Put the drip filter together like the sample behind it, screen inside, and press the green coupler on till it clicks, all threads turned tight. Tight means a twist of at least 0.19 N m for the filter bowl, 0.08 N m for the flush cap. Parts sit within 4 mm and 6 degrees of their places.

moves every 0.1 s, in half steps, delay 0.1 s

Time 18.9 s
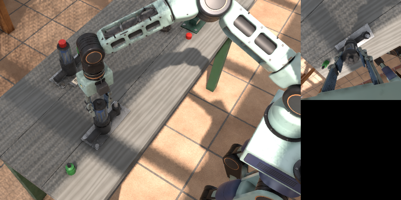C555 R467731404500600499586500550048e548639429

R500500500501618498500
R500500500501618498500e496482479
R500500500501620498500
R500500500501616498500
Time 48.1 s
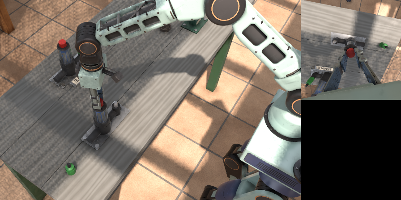C555 R467721404500600500473500404026e548619405

R501500498500618500500
R501500498500618500500e496498479
R501500498500618500500
R501500498499616502500
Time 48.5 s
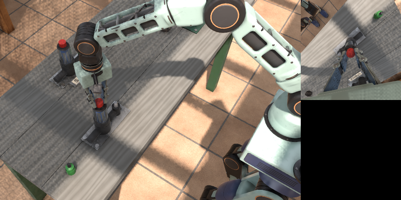C555 R467721404501600500408501461026e547618399

R501500498500618500500
R499500497500618500500
R499500497500618500500
R498500499500618500500
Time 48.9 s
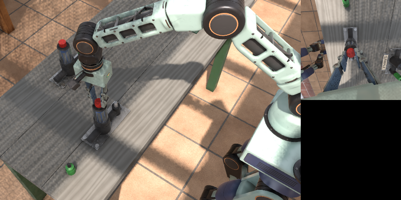C555 R467721404501600499412501547026e547617393

R500500500502618501500
R500500500502608501500
R498500499500568500500
hold
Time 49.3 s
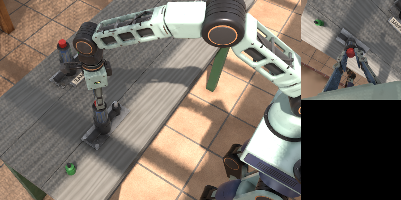C555 R467721404501600499479501598026e546617386

R498500499502504501500
hold
hold
R500498500500498500516
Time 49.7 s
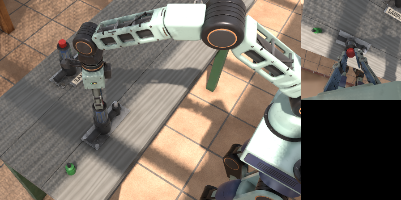C555 R467721404501600499491501600026e545618385

hold
hold
hold
R499502502500492500500
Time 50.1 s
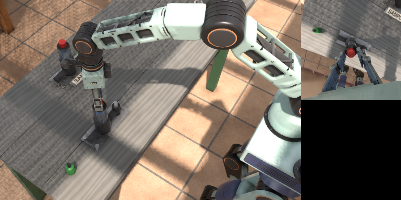C555 R467721404501600499490501599043e545617385

R499502502500450500500
R500502500500406500500
R500500500500386500500
R500500500500382500500
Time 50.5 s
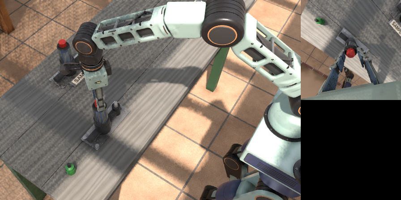C555 R467721404501600499455501589042e546617388

R498500499500382500500e504500537
R500500500500382500500
R500500500498384499500
R501502498498384499500
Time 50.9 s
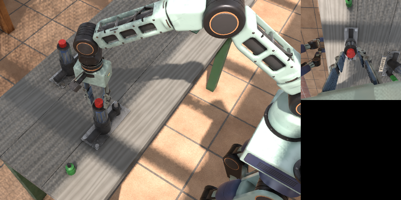C555 R467721404501600500402501519042e547617395

R500502500500384500500
R502500501500384500500
R500500500500382500500
R500500500500382500500
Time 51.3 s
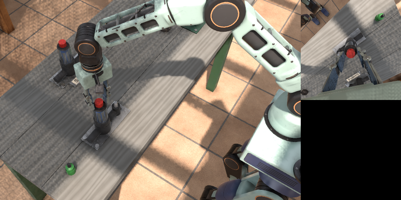C555 R467721404501600500423500436042e548618401

R500500500500382500500
R500500500500382500500e503512534
R500502500501384498500
R499502502500384500500
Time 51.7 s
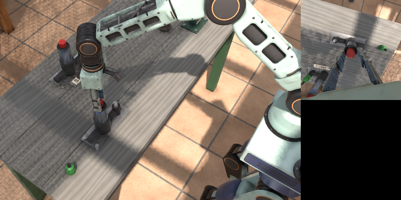C555 R467721404500600500503500400042e549620407

R500500500498382499500
R502500501500384500500
R500500500500380500500
R501502498500382500500e500520530
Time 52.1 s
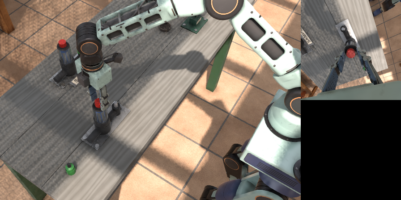C555 R467721404500600500579500439042e549622413

R500500500500384500500
R500500500500384500500
R500500500500384500500
R500502500500380500500
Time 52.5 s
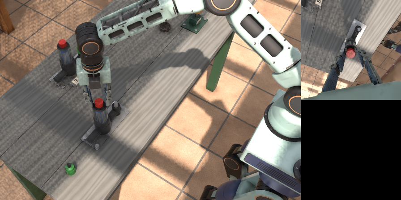C555 R467721404500600499597500524042e550626419

R500502500500380500500e500526526
R500500500500382500500
R500500500500382500500
R500500500500390500479
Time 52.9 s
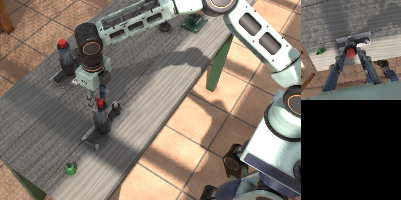C555 R467721404500600499542500591042e550631425

R500500500500434500500
R500500500500476500500
hold
hold
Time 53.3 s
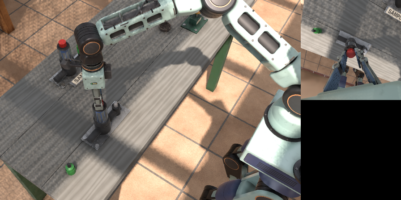C555 R467721404500600500489501599027e550634427

hold
R500500500500510500500
R500500500500550500500
R501500498500594500500e498488488
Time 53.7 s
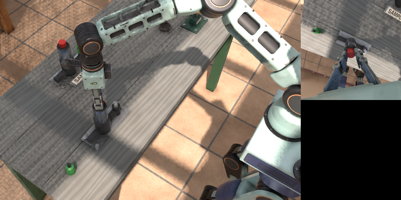C555 R467721404500600499492501600026e550633427

R501500498500614500500
R500500500500620500500
R500500500500620500500
R500500500500618500500
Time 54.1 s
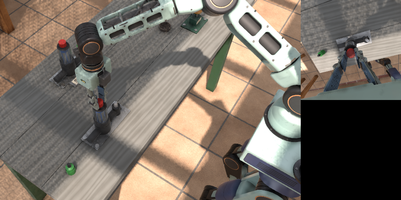C555 R467721404500600499566500575026e550630423

R500500500500620500500
R500500500500618500500
R500500500500616500500e498486480
R500500500500616500500
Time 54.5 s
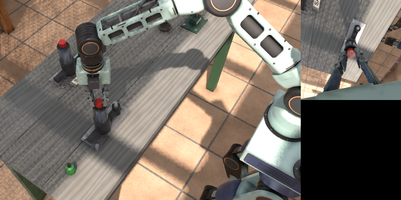C555 R467722404500600499600500495026e549625417

R500500500500618500500
R500500500501620498500
R500500500501618498500
R500500500500618500500
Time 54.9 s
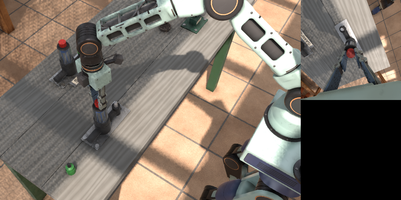C555 R467722404501600499559499419026e549622412

R500500500500618500500
R501500498500618500500e498490475
R501498498500618500500
R501498498500618500500
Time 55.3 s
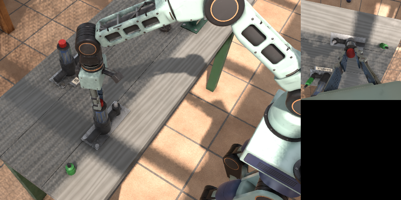C555 R467722404501600499473500404026e548619405

R501498498500616500500
R501498498500618500500
R501498498500620500500
R501498498500618500500
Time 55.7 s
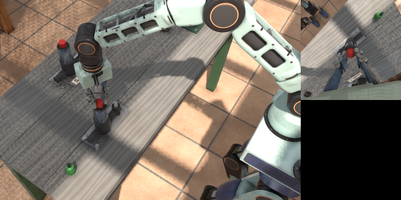C555 R467722404501600499408500460026e547618399

R501498498500618500500
R501498498500618500500e495500476
R501498498500618500500
R501498498500620500500
